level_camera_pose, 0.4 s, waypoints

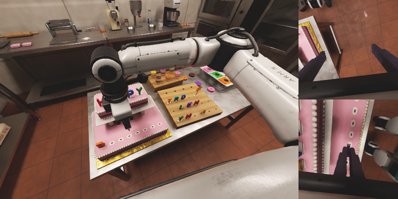R -90 372 201, 0 100 0, 39 0 -92, 8. L -481 232 127, -1 100 0, -97 -1 -26, 128. Base. Head -15 48. Camera 552, 0 74 67, 100 0 0
R477593300500600500539500408008 L380558282499600500403499474128 B500500500 E500500

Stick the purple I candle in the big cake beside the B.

R457595290500600500539500408007 L380558282500600500403499474128 E499500
